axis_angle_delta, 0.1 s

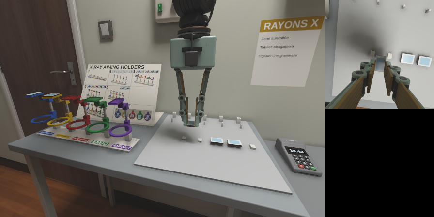R 599 -346 99, 1 -2 -100, 5 -100 2, 23. Camera 135 -400 284, 90 30 -31, 31 -95 -1

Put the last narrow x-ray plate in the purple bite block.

position: -1.5 3.3 3.5; rotation: -0.69 0.72 0.00 1.1; gripper: 0.0
